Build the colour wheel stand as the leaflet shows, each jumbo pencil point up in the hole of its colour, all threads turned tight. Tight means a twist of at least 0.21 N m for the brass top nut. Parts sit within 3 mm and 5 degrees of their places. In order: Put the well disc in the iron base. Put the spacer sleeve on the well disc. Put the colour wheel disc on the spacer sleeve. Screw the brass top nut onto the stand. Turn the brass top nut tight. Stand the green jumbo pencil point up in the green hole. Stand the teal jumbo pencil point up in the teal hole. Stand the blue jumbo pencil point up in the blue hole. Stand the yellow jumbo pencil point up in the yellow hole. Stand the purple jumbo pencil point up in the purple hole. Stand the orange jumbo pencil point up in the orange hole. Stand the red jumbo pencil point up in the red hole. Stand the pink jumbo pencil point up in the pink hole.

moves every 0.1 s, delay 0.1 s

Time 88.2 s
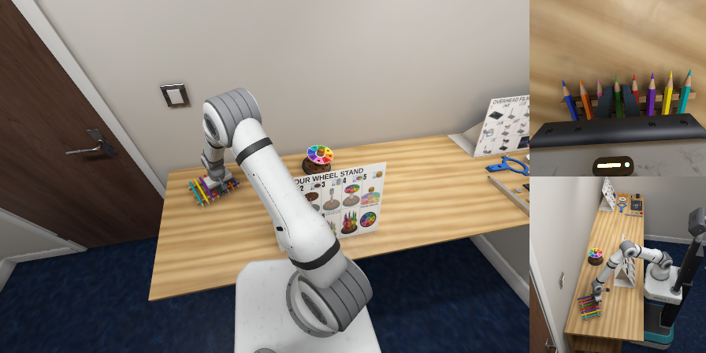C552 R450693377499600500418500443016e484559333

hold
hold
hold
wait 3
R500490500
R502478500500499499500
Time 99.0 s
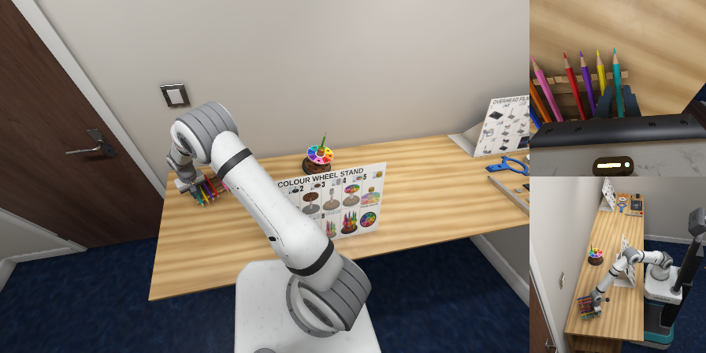C552 R424687369500600500418500443017e472561325

R500511500
R501510500
R501509500
R500505500
hold
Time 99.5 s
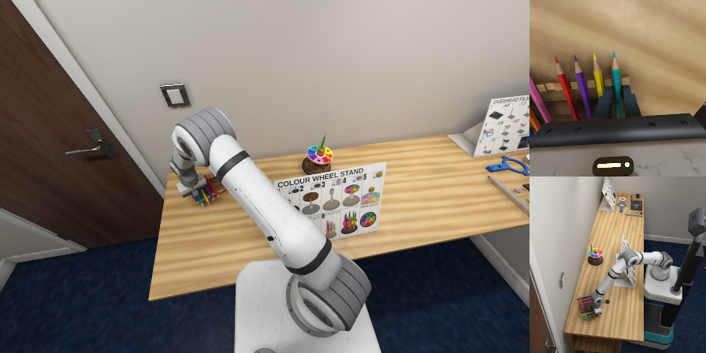C552 R424693369500600500418500443017e471566326

hold
R500500500500500500483
hold
hold
hold
hold
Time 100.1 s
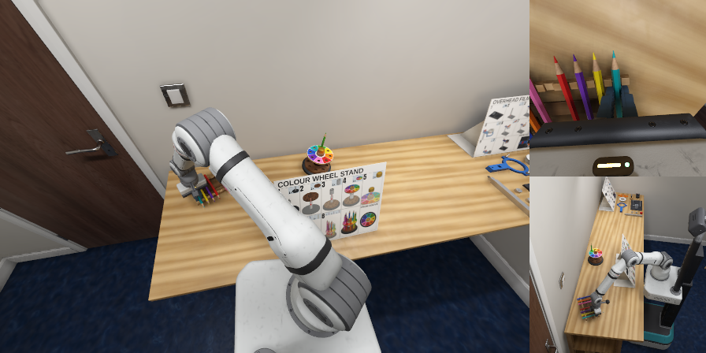C552 R424693369500600500418500443010e471566326

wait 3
R500489500
R502477500500499499500
R511464504503494493500
R523458510506488486500
R534457515507485482500
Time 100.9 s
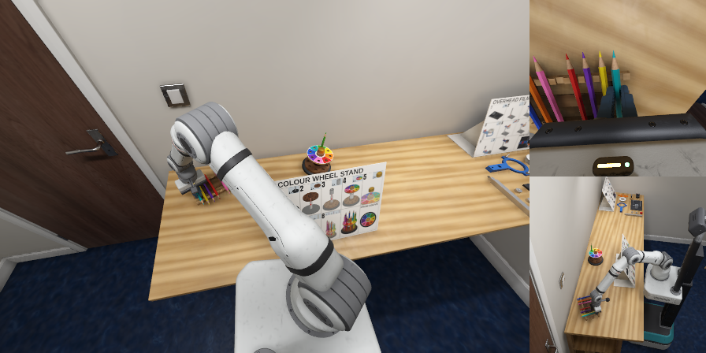C552 R427682370506600503422506438010e474558322

R543461519506486481500
R548467521505487481500
R550470523505488482500
R551473523505489483500
R553475523504489484500
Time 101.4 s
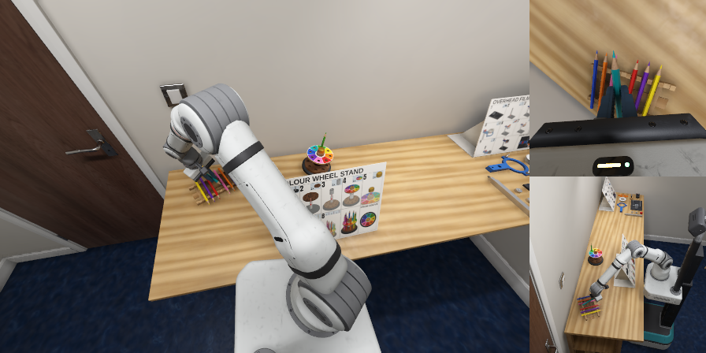C552 R447666379531594516442532425010e480550320

R553478523503489484500
R554479524502490484500
R553480524502490484500
R554481524502490484500
R554482524501491484500
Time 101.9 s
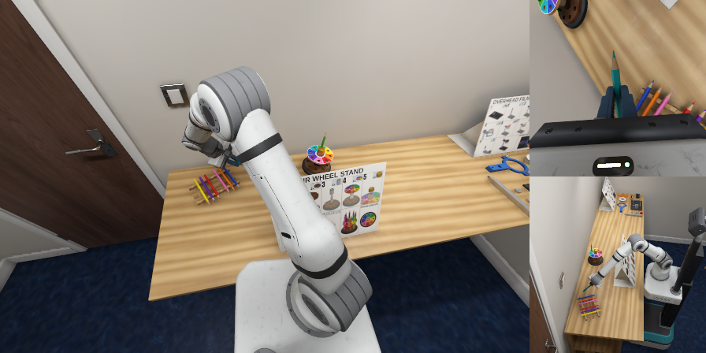C552 R476653392553580530471549418010e491543322

R554482524501491484500
R553483524500491484500
R553483524500491484500
R554485524499491484500
R554485524499491483500
